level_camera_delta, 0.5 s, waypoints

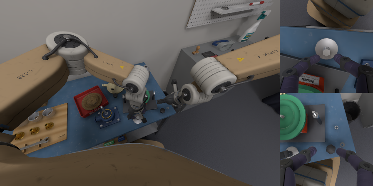R 139 466 248, -15 92 35, 99 12 9, 39, tips 0 -28 146, 0 28 146. L -13 539 200, 0 100 0, -89 0 -46, 26, tips 0 23 145, 0 -20 146. Base. Head 6 56. Camera 597, 0 83 56, 100 0 0

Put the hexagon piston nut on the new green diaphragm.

R500500500500500500501t500501500i500500500 L500532500500501500486t500490501i500506501 E501500
